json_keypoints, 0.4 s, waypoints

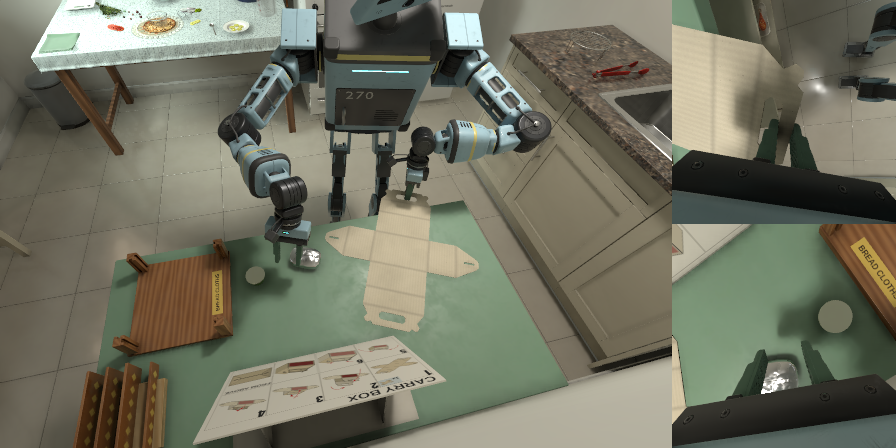R 658 -264 77, 37 -7 -93, -16 -99 1, 47. L 357 125 -1, 20 -5 -98, -95 22 -21, 17. Base. Camera 1087 -153 873, -57 2 -82, 1 100 2
{"right": {"points": [613.9, -255.8, 188.2, 663.4, -230.4, 76.7, 652.8, -297.0, 77.2]}, "left": {"points": [332.3, 130.5, 116.0, 339.0, 128.8, -5.2, 374.2, 120.8, 2.5]}, "base": [0.0, 0.0, 0.000]}

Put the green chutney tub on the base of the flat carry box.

{"right": {"points": [622.4, -329.6, 173.5, 677.2, -296.8, 61.8, 654.3, -386.4, 62.6]}, "left": {"points": [332.3, 130.7, 116.0, 340.4, 128.7, -4.9, 372.9, 121.3, 2.2]}, "base": [-0.1, 0.1, 0.000]}
